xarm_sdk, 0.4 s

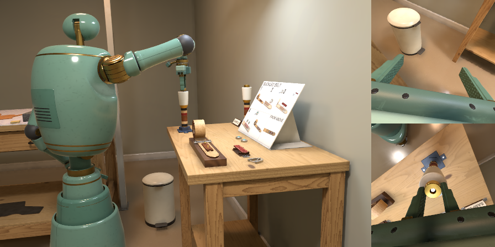R 527 -244 1105, -1 -1 -100, 92 40 -1, 30. L 295 226 599, 81 -22 -54, -33 -94 -12, 110. Base. Camera -841 -1236 1201, 80 58 -17, 58 -81 -4
right.set_servo_cartesian([527.2, -243.8, 1104.6, -179.6, 0.2, 113.5])
right.set_gripper_position(235)
left.set_servo_cartesian([295.4, 225.7, 599.3, -167.8, -56.8, -29.8])
left.set_gripper_position(850)
base.move(0.0, 0.0, 0.0)

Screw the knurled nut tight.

right.set_servo_cartesian([527.2, -243.9, 1104.1, -180.2, 0.5, 63.2])
right.set_gripper_position(150)
left.set_servo_cartesian([295.4, 225.6, 599.3, -167.8, -56.8, -29.8])
base.move(0.1, 0.1, 0.0)
